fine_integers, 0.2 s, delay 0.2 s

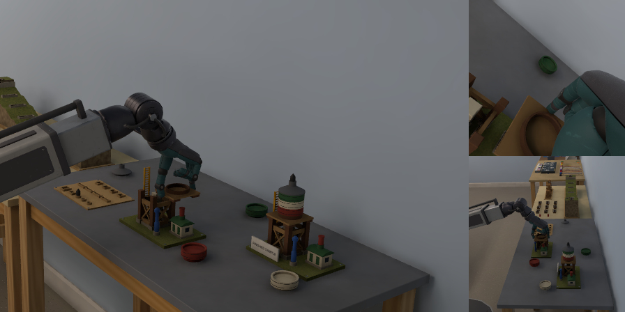R 677 -129 122, -1 0 -100, 99 -12 -1, 45, tips 15 0 122, 15 87 122, 7 33 74, -8 29 67, -17 31 60. Base. Camera -386 -1318 678, 69 66 -28, 70 -71 5
67718,-12945,12216,-23501,-20782,44,4489,1506,-20,12220,1536,8651,12241,671,3286,7397,-794,2902,6692,-1728,3056,5954,0,0,0

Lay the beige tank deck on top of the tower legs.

68276,-5309,11427,-23407,-20767,-12,3036,1522,1040,12221,1604,7407,12265,672,3345,7903,-885,2979,7060,-1709,3112,6398,-4,14,1
